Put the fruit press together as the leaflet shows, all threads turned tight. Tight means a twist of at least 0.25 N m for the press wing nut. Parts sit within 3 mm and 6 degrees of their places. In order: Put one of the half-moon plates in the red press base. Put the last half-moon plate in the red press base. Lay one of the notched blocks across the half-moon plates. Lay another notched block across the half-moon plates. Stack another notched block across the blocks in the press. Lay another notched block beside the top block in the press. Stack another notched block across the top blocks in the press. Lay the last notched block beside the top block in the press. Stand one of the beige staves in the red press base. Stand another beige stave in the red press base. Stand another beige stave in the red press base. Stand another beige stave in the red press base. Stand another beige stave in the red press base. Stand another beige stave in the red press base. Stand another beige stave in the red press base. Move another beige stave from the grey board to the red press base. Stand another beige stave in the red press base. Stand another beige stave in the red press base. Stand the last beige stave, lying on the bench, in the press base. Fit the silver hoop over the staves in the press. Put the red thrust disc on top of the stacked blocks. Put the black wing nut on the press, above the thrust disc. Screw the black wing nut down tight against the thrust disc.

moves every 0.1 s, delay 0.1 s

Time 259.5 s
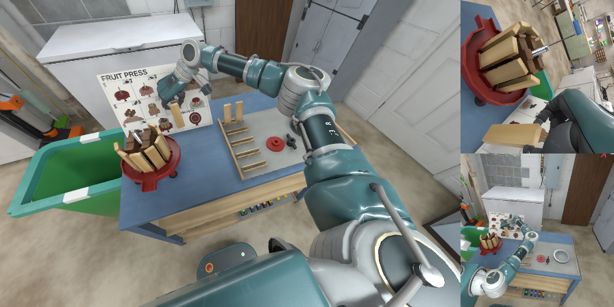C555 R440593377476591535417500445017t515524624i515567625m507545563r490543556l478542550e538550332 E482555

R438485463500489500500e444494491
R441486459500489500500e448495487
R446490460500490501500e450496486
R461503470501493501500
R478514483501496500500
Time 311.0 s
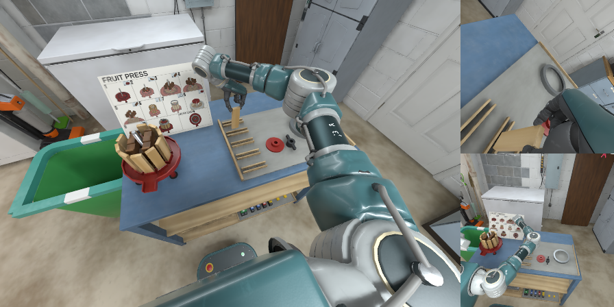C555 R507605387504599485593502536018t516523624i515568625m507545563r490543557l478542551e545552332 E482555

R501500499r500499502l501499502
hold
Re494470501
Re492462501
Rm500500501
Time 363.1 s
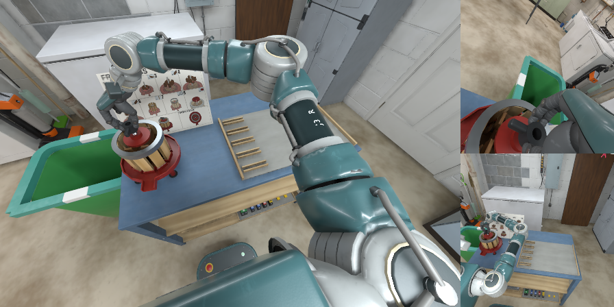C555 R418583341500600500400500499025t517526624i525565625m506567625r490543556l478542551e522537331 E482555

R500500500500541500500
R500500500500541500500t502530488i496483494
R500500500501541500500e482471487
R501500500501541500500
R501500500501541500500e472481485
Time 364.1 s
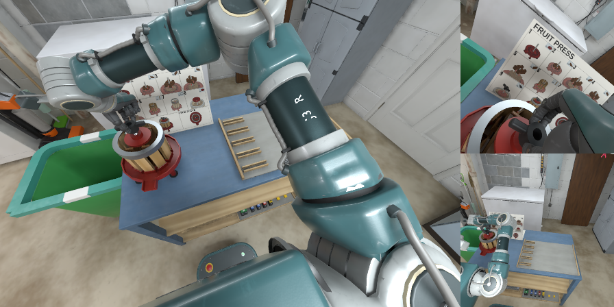C554 R418584342500600500481500598025t517526624i523565625m505567625r490543556l478542551e506516320 E482555

R502499499t500530489
hold
R502500499t500523492i499487496m500488495
R501500499t500508498i500496499m500496499e500506503
Rt500499500i500501500m500501500e499509504
R500500498500500500500t500499500i499502500
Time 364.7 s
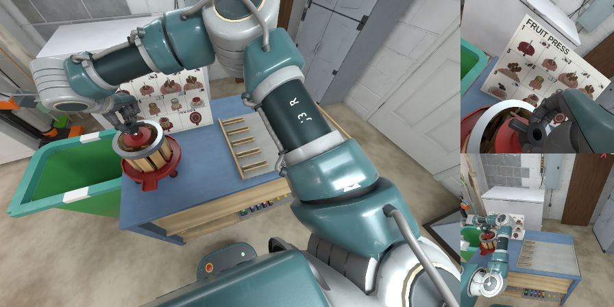C554 R418584341500600501485499599027t517525624i524566625m505567626r490543556l478542551e504517320 E482555

R500499498t500499500i499502500m500502500
R500491498t500499500i499502500m500502500e502506503
R501483499501499500500t499495500i500506500m500506500r500499501l500499501e505508505
R506483505504500500500t499492500i500510500m500509500r500500503l500500503e509508507
R511489511507500501500t499494500i500508500m501507500r500498506l501498505
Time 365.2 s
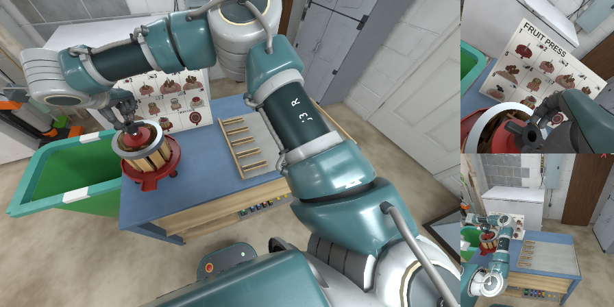C555 R418579342500600502485498599036t517521624i523571626m505572626r490542557l478541552e504519321 E482555

R514495515509500502500t499497500i500504500r500499503l500499503
R513499514508499502500r500497504l501498505
R508501508505500501500r500498503
R502500502502500500500r500499503
Rr500500502
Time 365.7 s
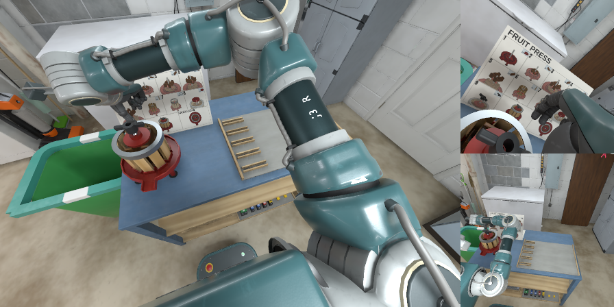C555 R423578348497599513485487598047t516516624i523578626m506578626r490539564l479539558e510519323 E482555

R499500498l500500501
R500500498r500501502
hold
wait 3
Rt504502501i501504500
Rt527516499i501515499m500512502r500499504l501500501
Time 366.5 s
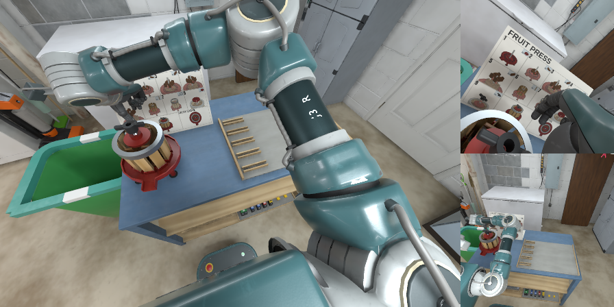C555 R423578348498599513485487598047t516516624i523578626m506578626r490540566l478539560e510519323 E482555

Rt548538487i503543489m500536501r498509534l500500514
Rt548558469i502552479m499558489r494551554l492522540
Rt521566456i501543478m498558476r493595532l482564537
Rt494554461i500521485m498537477r493589501l481578512
Rt485530478i500509491r499550482l486558488
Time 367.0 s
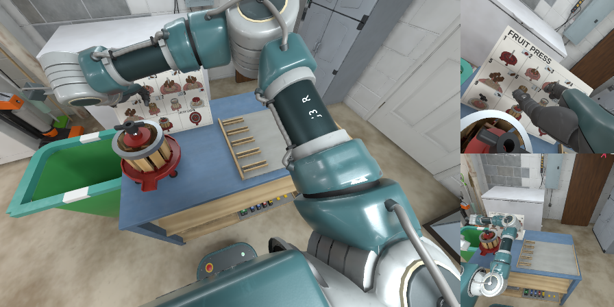C555 R423578348498599513485487598041t572583589i526636605m505642612r483610620l466579605e510519323 E482555

Rt491509494i499500500m500504497l495523486
Rt496493506i494479517m499483513r501494504l498504496
Rt493479512i491444528m499428519r503455516l502484509
Rt483465512i492420521m501399485r506414496l512442510
Rt471456501i497432506m503419456r507416459l519425480
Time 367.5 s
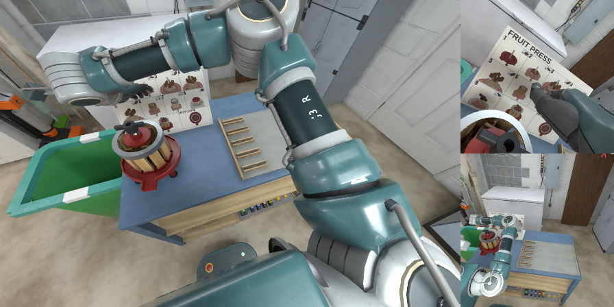C555 R423578348498599513485487598000t553588586i518603625m503602626r485609619l460608597e510519323 E482555

Rt473463495m502465454r504451451l515443463
Rt481476493l510479463
Rm500499493r500498491l503498483
Ri500497499r500500494l501500493
R501503499i500498499
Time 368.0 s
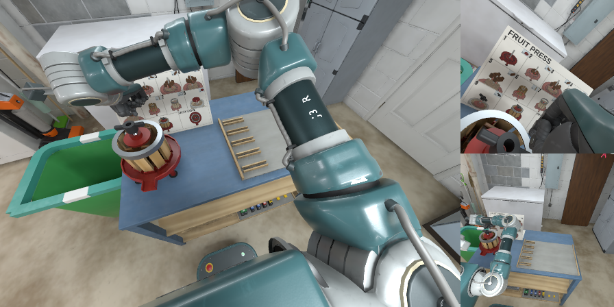C555 R423578348498599513485487598000t523545582i517550625m506544575r490539571l478539561e510519323 E482555

R501510499t499499499
R500515499
R499516499r500500499
R502512497
R507506493
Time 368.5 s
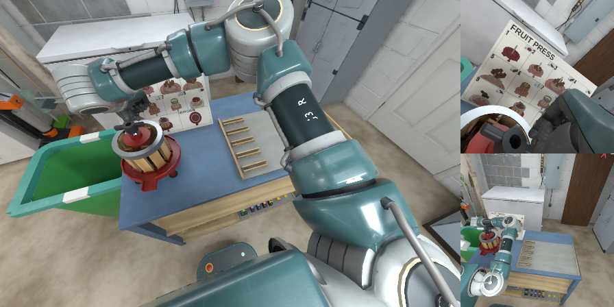C555 R424584348498599513485487598000t522544581i517548624m506544575r490540566l478539560e510522324 E482555

R510501488501500500500
R511499481e505493499
R505500473
R496500466i500503501
R483501467
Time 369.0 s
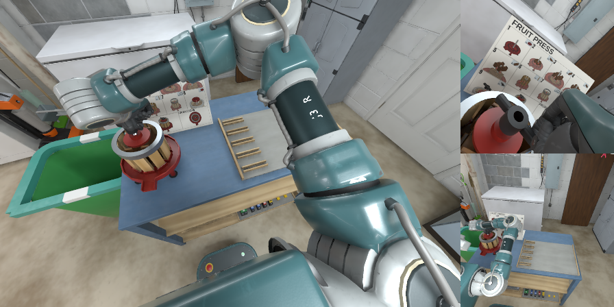C555 R427585340498599514485486598000t522544581i517550625m506544575r490540566l478539560e512520324 E482555

R471501476e470511492
R464501490i500498500e469525495
R463501506i500497499e474534498
R472501521i500497499e483535501
R484501532i501494498e494532504
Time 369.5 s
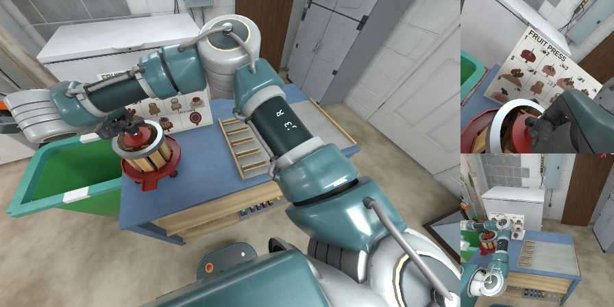C554 R412585335498599514485486598000t522544581i517548625m506544574r490540566l478539560e499528322 E482555

R500501535i500498499e506524508
R515501533i500498499
R528500523i500499500
R536500510
R537500494
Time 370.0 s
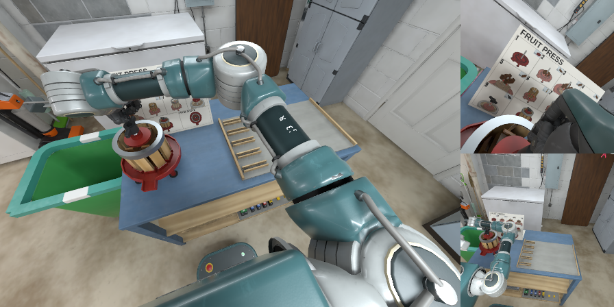C555 R417586349498599514484486598000t521543581i518543623m506544574r490540566l478539560e504538325 E482555

R531500479i499503501
R518500468i499504501
R503500462i499503501e495496498
R487501464i500502501
R473501472i500502501
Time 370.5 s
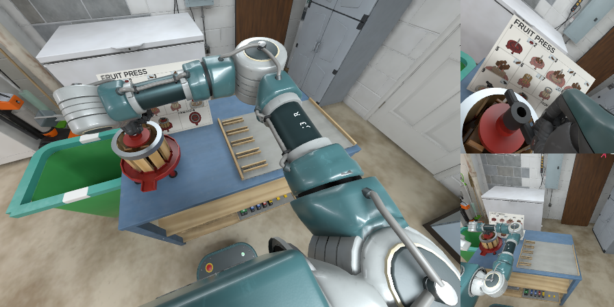C555 R427586337497599514485485598000t522544581i517550625m506544574r490540566l478539560e512537328 E482555

R465501486i500499500
R463501501i500497499
R469501516i500496499
R479501528e488501494
R494500535
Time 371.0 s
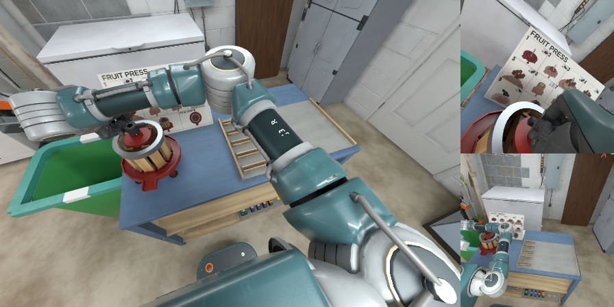C554 R411587337498599514485486598000t522544581i517547624m506544574r490540566l478539560e498538323 E482555

R510500535i500501500
R516500526
R511500513i500501500
Ri499504501
Ri499505502
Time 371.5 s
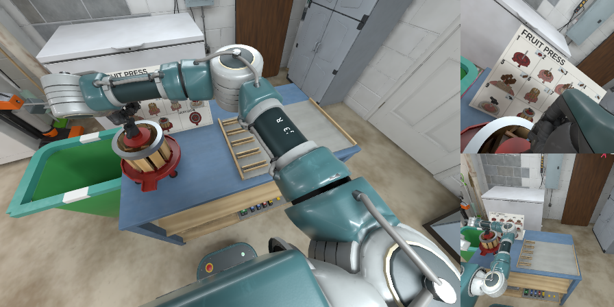C555 R414587349498599514485486598000t521543581i518544623m506544574r490540566l478539560e502539325 E482555

Ri499506502
R509500500i499503501
R524500501i499503501
R534500496
R535500484e527496509
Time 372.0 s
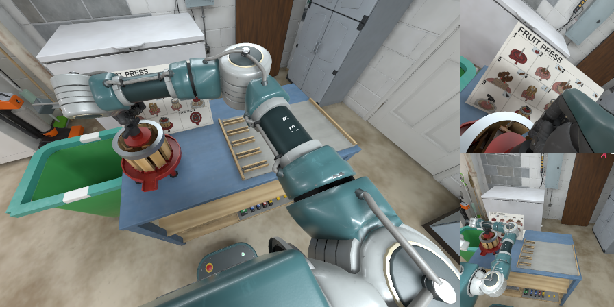C555 R420587350498599514485486598000t522544581i517549625m506544574r490540566l478539560e507539327 E482555

R524500472e515494504
R509500463i500499500
R491500463i500498499
R477501468
R468501481
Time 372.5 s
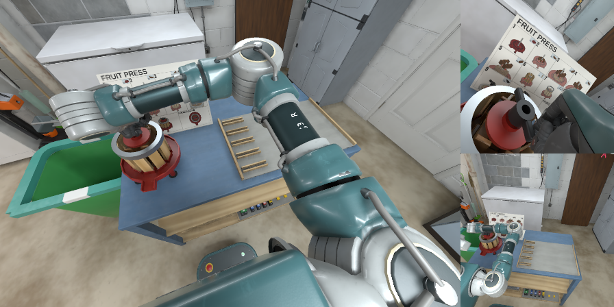C555 R425587335498599514485486598000t522544580i517551625m506544574r490540566l478539560e511537328 E482555

R463500496i500497499
R466501512i500497499e474501488
R474501525i500497499
R489501533i500499500
R505501536i500499500
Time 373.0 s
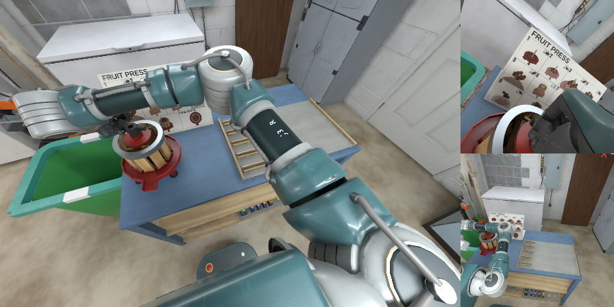C554 R410588339499599514485486598000t522544581i518545623m506544574r490540566l478539560e497538323 E482555

R520500530
R532500520i499503501
R537500504
R536500489i499503501
R527500474i499503501
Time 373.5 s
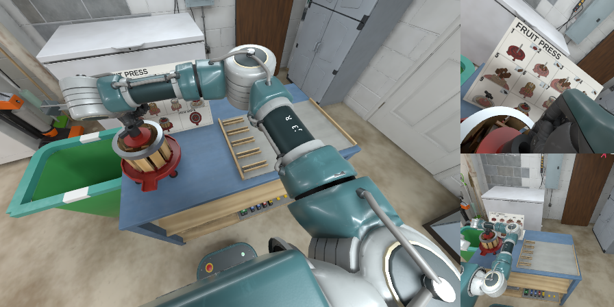C555 R422588349498599514485486598000t522544581i517546624m506544574r490540566l478539560e509540327 E482555

R514500465
R497500463i500501500
R481500466
R470501476
R463501490
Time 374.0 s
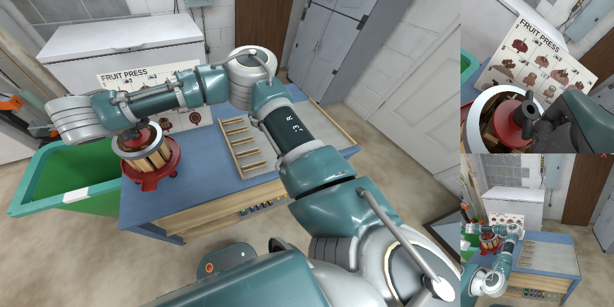C555 R423588334498599514485486598000t522544581i517547624m506544574r490540566l478539560e509540328 E482555

R465501506
R471501521
R484501529
R497501531
R507500525
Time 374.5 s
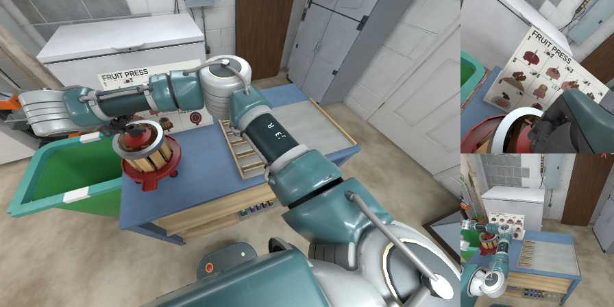C554 R410589341499599514484486598000t521543581i518545624m506544574r490540566l478539560e497542323 E482555

R511499518
R512499511
R511499507
R510499504i499505502
R510499503
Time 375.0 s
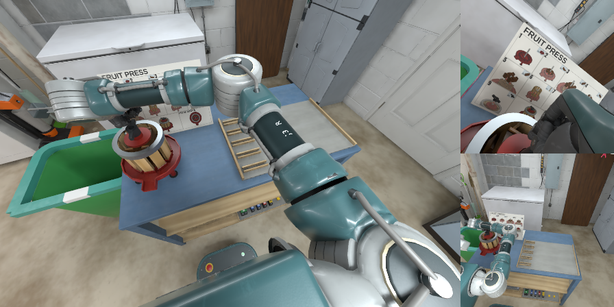C555 R415589349498599514484486598000t521543581i518545623m506544574r490540566l478539560e503543326 E482555

R508500502
R506500501i498506502
Ri498507502
hold
Ri498507502
R501499500
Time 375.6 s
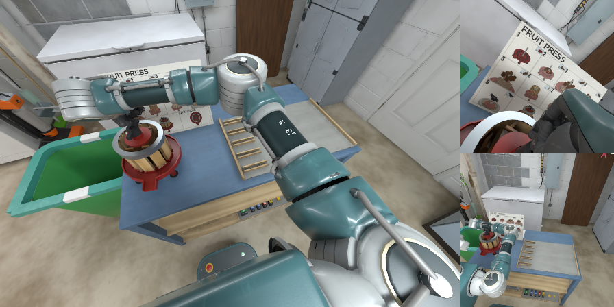C554 R417589349498599514484486598000t522544581i517547624m506544574r490540566l478539560e505543327 E482555

R496499498i498507502
R493494496
R493485496
R498475494i500497499
R506470491i501495499
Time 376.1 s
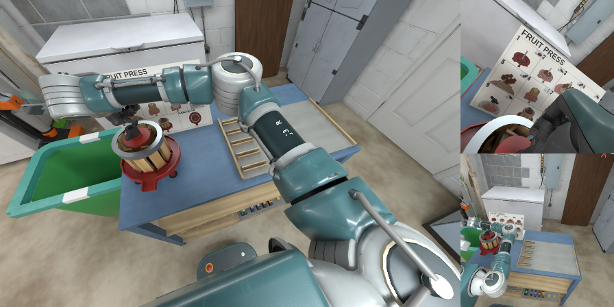C555 R414585348498599514485486598000t522544581i516554626m506544574r490540566l478539560e502542325 E482555

R517470484i501495499e513481503
R527471477
R534473471
R536474470e526478504
R533477473e525468500
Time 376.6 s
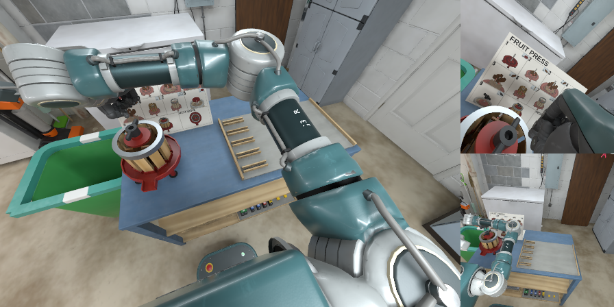C555 R425570338497599514484485598000t522544581i517548624m506544574r490540566l478539560e509534327 E482555

R526481478e520467496
R516489485e513476496
R506495493
hold
R499500499
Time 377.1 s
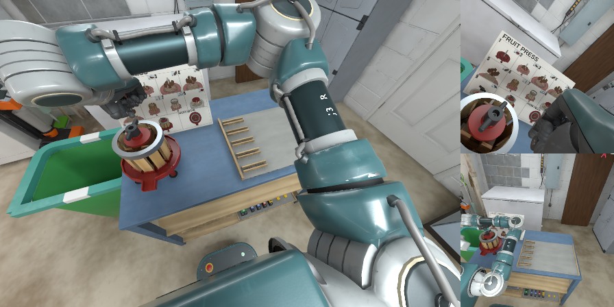C554 R435564331498599514484485598000t522544581i517548624m506544574r490540566l478539560e518521326 E482555

hold
R500500498
hold
Rt499501508i499509503m500500504r500500501
Rt497492529i499528505m499501520r500498513l500498505
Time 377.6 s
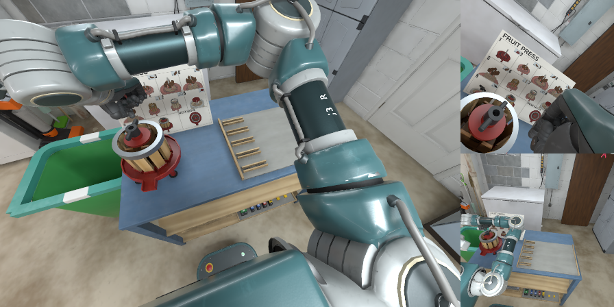C555 R435564331498599514484486598000t522544581i517548625m506544575r490540566l478539560e518521326 E482555

Rt495468542i501544502m498522541r498511539l500501527
Rt495449533i503541499m498555544r497547553l496525546
Rt497455515i504530496m499553529r497564540l492559538
Rt499472500i503517496m500539509r499548516l493559516
Ri502508498m500518500r501526500l499541496
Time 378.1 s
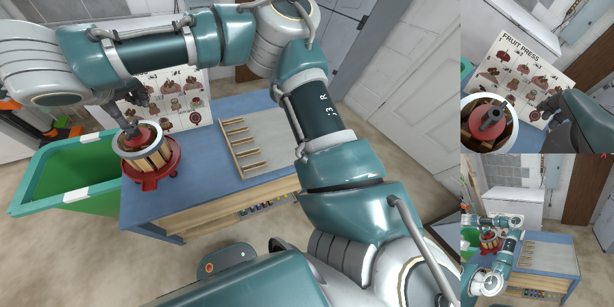C555 R435564331498599514484486598088t516495625i520601626m504594626r487590624l472577610e518521326 E482555

Rr501511498l501516494
hold
Rr500503499l500502499
hold
hold
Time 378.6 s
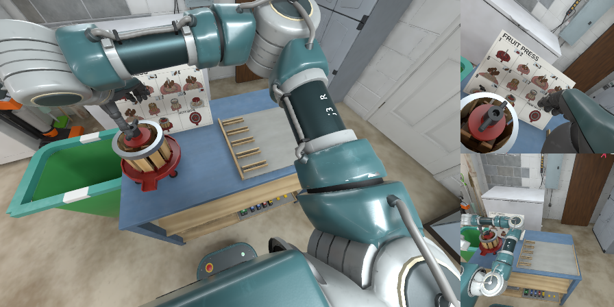C555 R435564331498599514484486598096t516488623i521606624m504606625r488607621l472603603e518521326 E482555

hold
hold
hold
hold
hold
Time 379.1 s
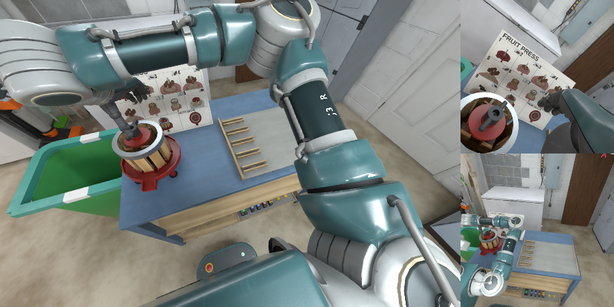C555 R435564331498599514484486598096t516488623i521606624m504606625r488607621l472604602e518521326 E482555

hold
hold
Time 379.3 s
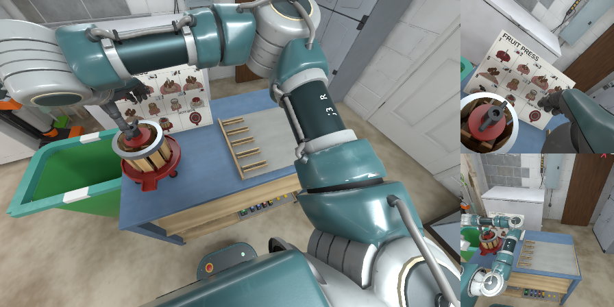C555 R435564331498599514484486598096t516488623i521606624m504606625r488607621l472604602e518521326 E482555

hold
hold
hold
hold
hold
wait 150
done
